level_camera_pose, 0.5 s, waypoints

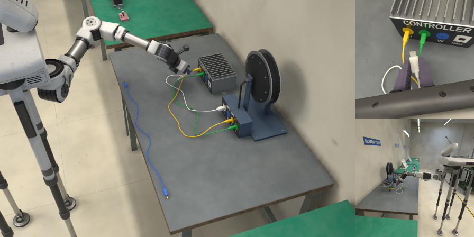R 36 1133 1553, 48 76 43, 67 0 -74, 16. Base. Camera 1222, -1 69 73, 100 1 0
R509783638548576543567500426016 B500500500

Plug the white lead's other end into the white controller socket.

R524789622560577524538499407000
